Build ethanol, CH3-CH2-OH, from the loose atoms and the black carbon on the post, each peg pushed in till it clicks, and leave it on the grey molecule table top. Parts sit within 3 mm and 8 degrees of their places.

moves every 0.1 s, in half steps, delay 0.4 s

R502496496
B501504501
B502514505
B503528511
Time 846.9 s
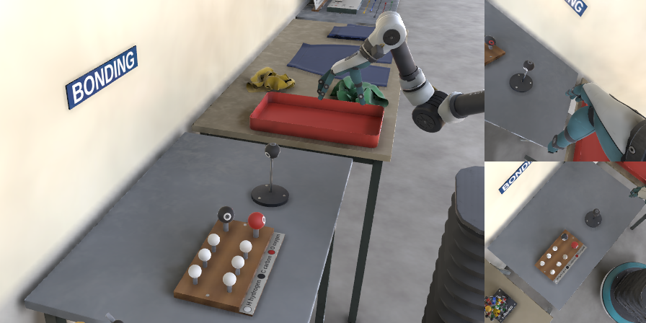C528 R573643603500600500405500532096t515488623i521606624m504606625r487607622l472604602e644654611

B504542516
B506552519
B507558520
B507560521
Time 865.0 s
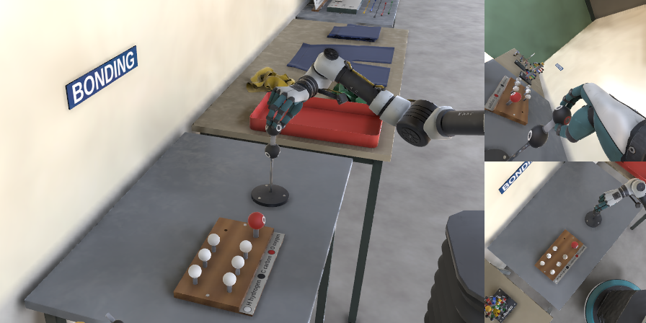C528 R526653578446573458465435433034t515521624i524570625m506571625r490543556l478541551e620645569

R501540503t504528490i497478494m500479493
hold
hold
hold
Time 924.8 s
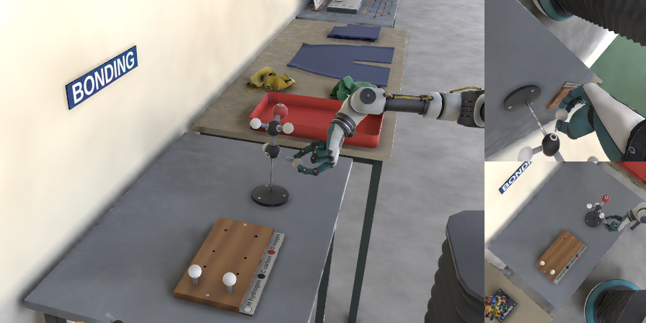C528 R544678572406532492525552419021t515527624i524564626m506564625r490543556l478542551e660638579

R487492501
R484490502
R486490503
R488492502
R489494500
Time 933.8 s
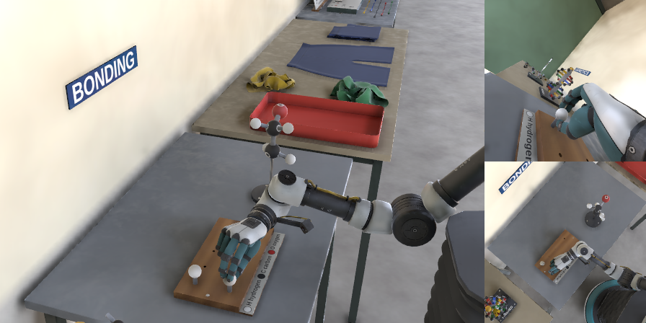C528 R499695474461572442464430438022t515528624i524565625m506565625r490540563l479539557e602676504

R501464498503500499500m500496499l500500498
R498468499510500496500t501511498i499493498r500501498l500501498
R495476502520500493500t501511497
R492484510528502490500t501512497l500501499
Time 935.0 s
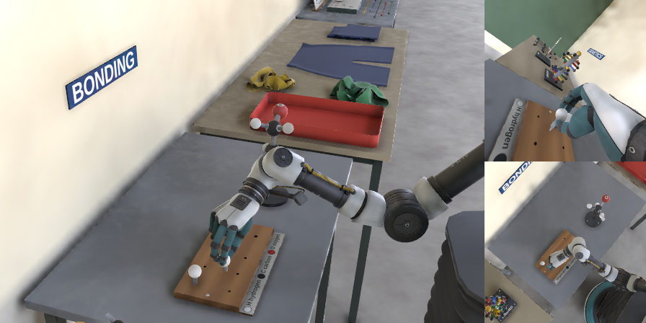C528 R494688483472593476450464421021t514528624i524564625m506564625r490542556l478542551e593668497

R493490543532518485500
R494488545531518487500
R495488548531518487500
R498488551531516487500
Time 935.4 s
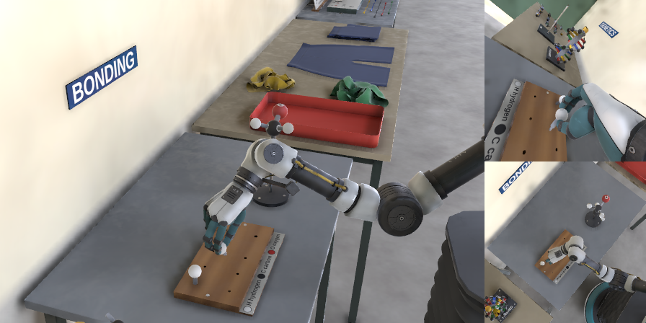C528 R492687492480598498439486422021t514528624i524564625m506564625r490543556l478542551e589663495

R499488549532516490500
R500488552534516490500
R500488552532514490500
R503486555532514490500
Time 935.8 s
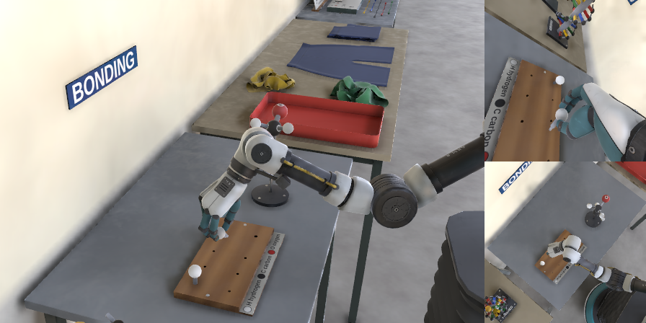C528 R491685505493596525428513432021t514528624i524564625m506564625r490543556l478542551e583656494

R504488558534512490500
R506490559536510491500
R508490560536508491500
R511494561535508489500
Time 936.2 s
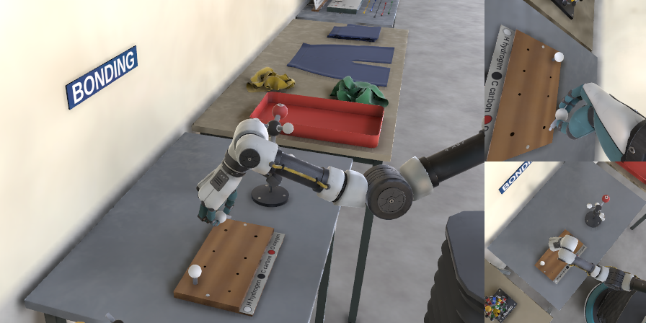C528 R491683516503589546424531444021t514528624i524564625m506564625r490543556l478542551e581652494

R515496563537506489500
R519498564537504489500
R521500563535502489500
R526500563535502489500t502513497
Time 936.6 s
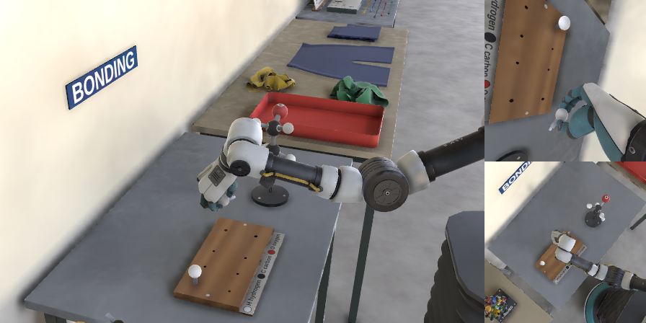C528 R493681531513574566423550460021t514528624i524564625m506564625r490543556l478542551e578648495

R533502561536502487500
R543498559535504489500
R551492554532506490500
R553486544527506492500
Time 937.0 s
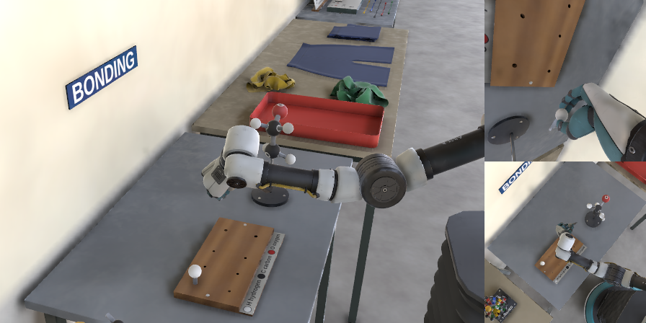C528 R497681546521552583427564478021t514528624i524564625m506564625r490543556l478542551e578647498

R545482532519504495500
R526488515
R510494502503502499500
hold
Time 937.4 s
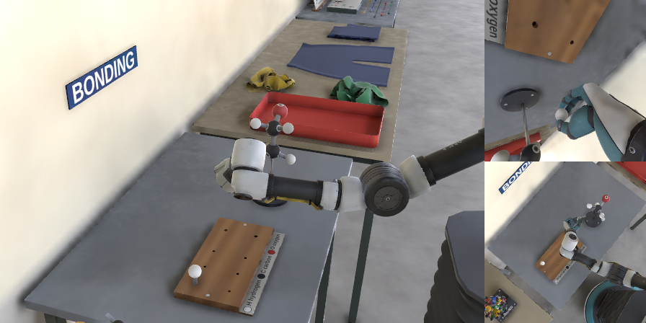C528 R506680559527528592432573497021t515528624i524564625m506564625r490543556l478542551e582654501

hold
R506492502499500502500
R512490507
R514490508
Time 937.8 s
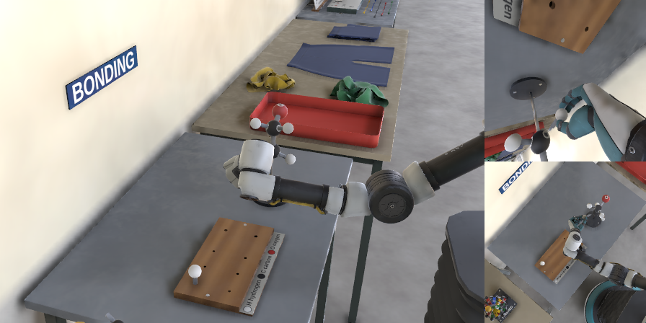C528 R511678563529522593433574503021t515528624i524564625m506564625r490543556l478542551e585659501

R514490508
R512490507
R510492506
hold
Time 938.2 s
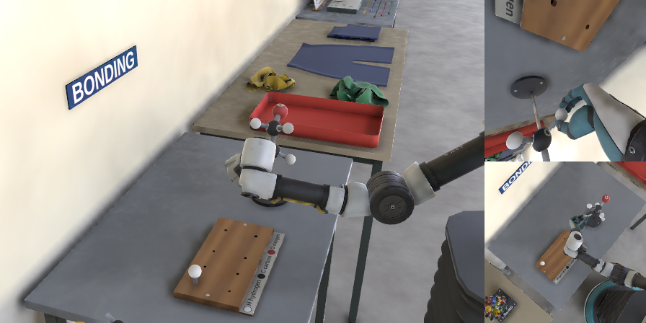C528 R512677564529523593433574503021t515528624i524564625m506564625r490543556l478542551e586661502

hold
hold
R506494500t503522493i498488497m500491497r500500501l500499501
R511492505t505533487i497482494m500486494
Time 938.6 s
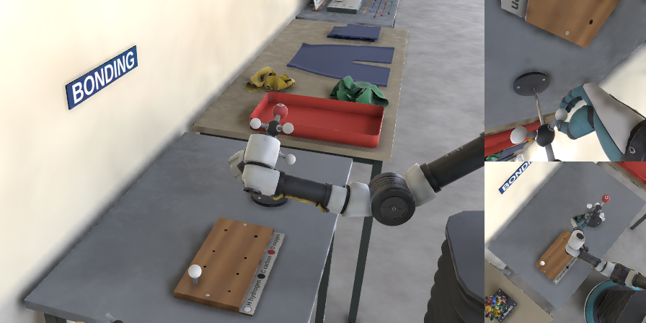C528 R514676566529523593433574503021t515528624i524564625m506564625r490543556l478542551e587662503

R514488508t505533486
R521484513t504532486i497479492m499484493r500500499l501500499
R525482517t504531487m499483493
R531480519t504529488i497476491m499481492
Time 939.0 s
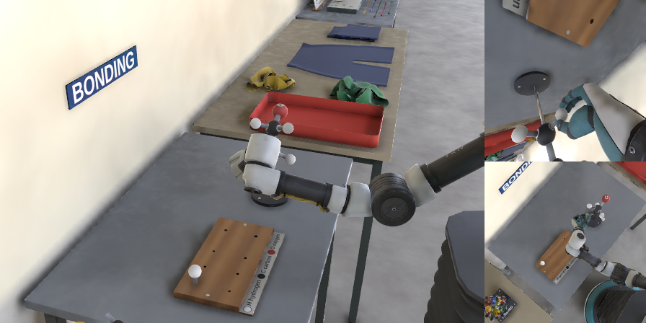C528 R514676566529523593433574503020t515529624i524565626m506564625r490543556l478542551e587662503

R528480520t504530487i497478493m500482493
R525482519
hold
hold
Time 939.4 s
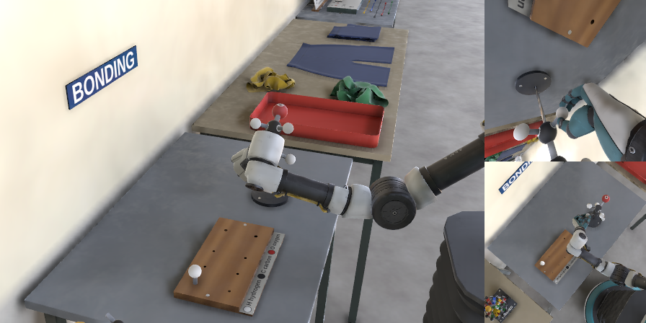C528 R515675566527524593432574500019t515533623i524568626m506567625r490543556l478541551e589664503

R504496506t503523490i495475493
R490504494t502519492i496477494m500480494
R492504494t502517493i496480495m500483495
Rt502518493i497485496m500488496
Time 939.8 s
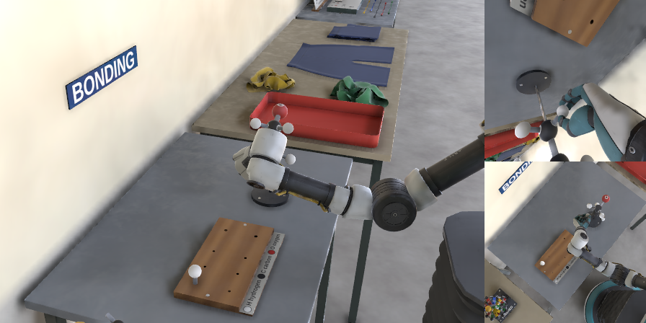C528 R516674566526525593432573500019t515537622i526571627m506571626r490543556l478541551e590665503

Rt502518493i497488496m500490497
Rt502518494i498489497m500492498
Rt502517494
Ri498490497
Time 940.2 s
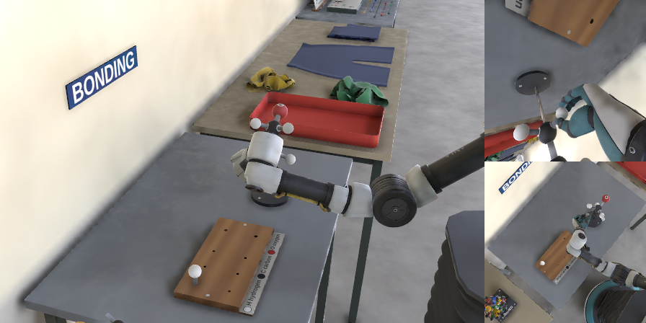C528 R515675566528523593432574502020t515531624i525566626m506566625r490543556l478541551e588663503

R499496497
R497496497
Rt501517495
hold
